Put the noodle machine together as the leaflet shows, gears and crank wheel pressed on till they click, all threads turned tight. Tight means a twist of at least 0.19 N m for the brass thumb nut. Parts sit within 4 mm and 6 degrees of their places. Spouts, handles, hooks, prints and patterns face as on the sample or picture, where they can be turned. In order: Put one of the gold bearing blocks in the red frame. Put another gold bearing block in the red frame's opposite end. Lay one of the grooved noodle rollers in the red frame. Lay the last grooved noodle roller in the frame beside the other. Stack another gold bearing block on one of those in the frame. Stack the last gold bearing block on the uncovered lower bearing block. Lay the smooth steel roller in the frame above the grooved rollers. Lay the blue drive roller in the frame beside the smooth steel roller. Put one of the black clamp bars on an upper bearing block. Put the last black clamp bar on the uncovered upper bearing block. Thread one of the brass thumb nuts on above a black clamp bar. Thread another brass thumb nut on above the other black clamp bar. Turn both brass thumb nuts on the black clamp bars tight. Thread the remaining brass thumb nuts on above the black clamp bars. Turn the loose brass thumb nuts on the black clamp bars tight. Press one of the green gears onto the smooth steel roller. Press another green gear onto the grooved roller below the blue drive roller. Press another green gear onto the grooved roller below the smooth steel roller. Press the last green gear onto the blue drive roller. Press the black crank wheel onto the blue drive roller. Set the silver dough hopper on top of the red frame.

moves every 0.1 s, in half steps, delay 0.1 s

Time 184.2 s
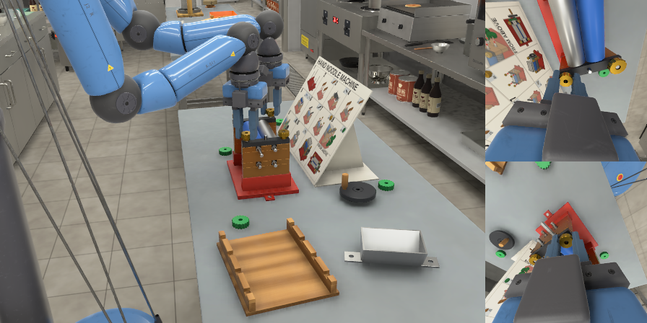C525 R500613523500600499409500542025e438570475 L516613564501600500409501541026e436554563

hold
L499502503500504500500
R500502500500500500500
hold
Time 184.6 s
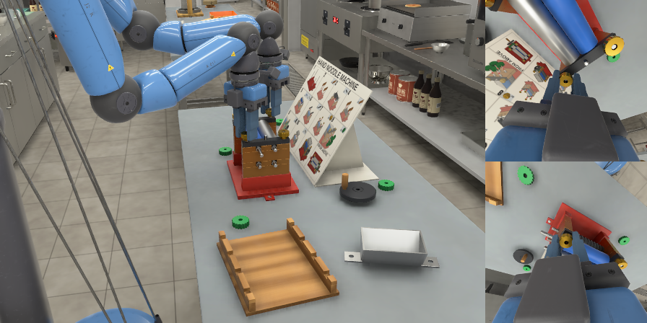C525 R500613523500600499425500566025e438570476 L516613564501600500425501566026e436554563

R500502500500500500510 L499504503500500500510
L499504503500500500509
hold
R500502500500498500500 L501502502
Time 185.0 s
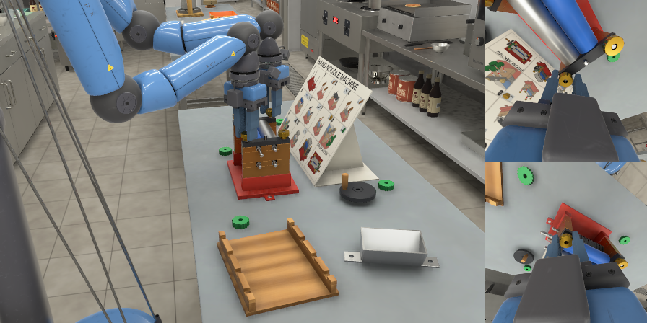C525 R500613523500600499426500567031e438570476 L516613564501600500425501566036e436554563

R500500500500490500500 L500500500500494500500
R500498500500452500500 L500498500500454500500
R500498500502410499500 L499498498500410500500
R500500500502390499500 L499498498500390500500
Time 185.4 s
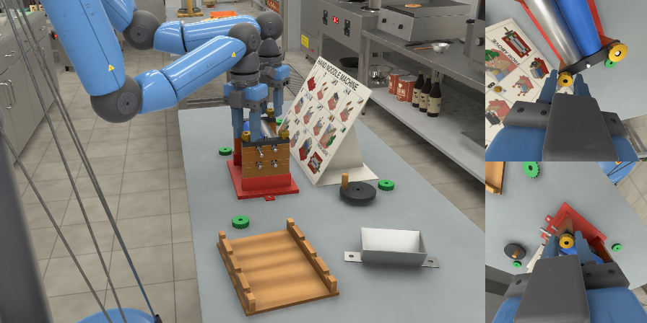C525 R500613523500600499411500546035e438570475 L516613564501600500411501546035e436554563

R500500500500386500500 L500500500498386501500
R500500500498386501500 L500500500498386501500
R500500500501386502500 L500498500500386500500
R500498500501386502500 L500498500500386500500
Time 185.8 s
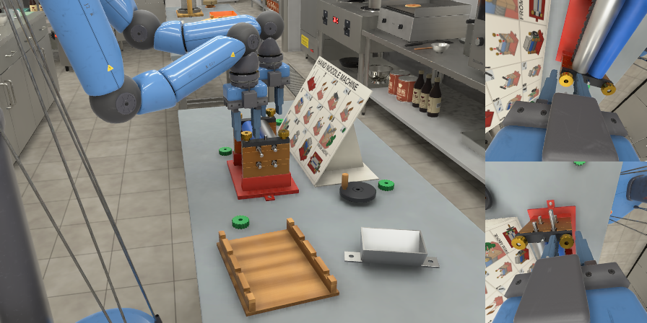C525 R500613523500600499407500462035e438570475 L516613564500600500407500463035e436554563

R500498500500388500500 L498500501500386500500
R498498501500388500500 L497500499500388500500
R498500501500386500500 L499498498498388501500
R500500500500386500500 L500498500498386501500
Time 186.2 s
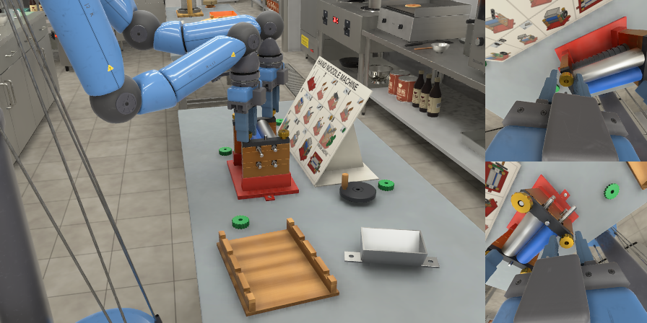C525 R500613523500600500468500405035e438570475 L516613564500600500468500405035e436554563

R500500500500386500500 L500500500500386500500
R500500500500386500500 L500500500500386500500
R500500500500388500500 L500498500500386500500
R499498498500386500500 L500498500500386500500
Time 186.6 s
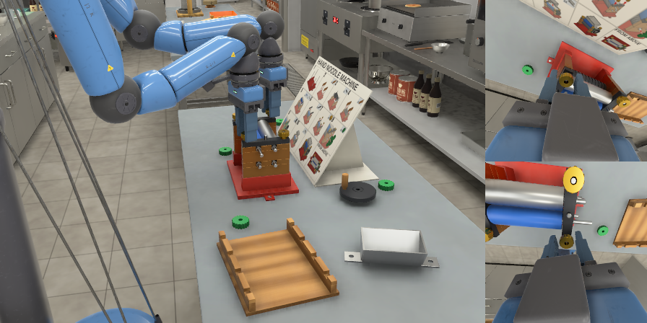C525 R500613523500600500552500414035e438571475 L516613564500600500551500414035e436554563

R499498498500386500500 L497500499500388500500
R500500500500386500500 L498500501500388500500
R500500500500388500500 L500498500500386500500
R500498500500388500500 L500498500500386500500
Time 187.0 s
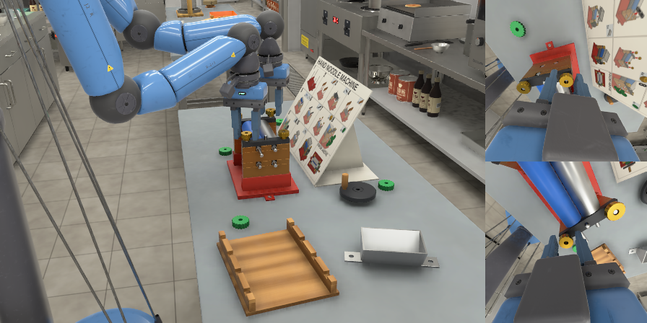C525 R500613523500600500599500483035e438571475 L516613564500600500598500483035e436554563

R500498500500386500500 L500500500500386500500
R500500500500386500500 L500500500499386498500
R498500501500386500500 L500498500499386498500
R498498501500386500500 L499498498500388500500
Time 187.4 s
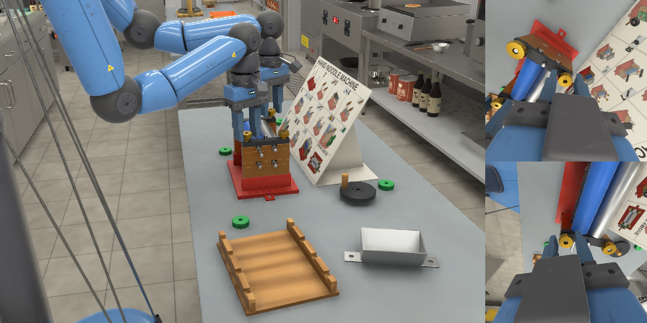C525 R500613523500600500577500564035e438570475 L516613564500600500577500564035e436554563

R500498500500394500465 L500498500500396500465
R500500500500436500500 L500500500500434500500
R499500498500478500500
hold
